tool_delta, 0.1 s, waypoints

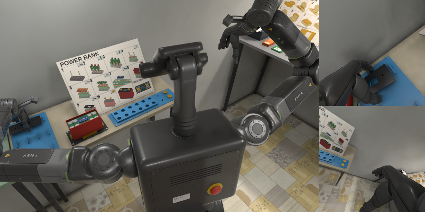R 264 421 765, 0 100 0, -27 0 96, 96, tips 15 -12 123, 21 106 124, 4 106 125, -13 107 122, -28 104 102. L -648 739 697, 0 100 1, 56 1 -83, 74, tips 15 -2 125, 24 -91 125, 6 -91 126, -10 -40 66, -21 -39 59. Base. Camera 761, -1 67 74, 100 2 0

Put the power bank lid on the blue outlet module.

R500500500 L500500500500500500493t500497500i500506500m500505500r500500500l500500500 B500499500
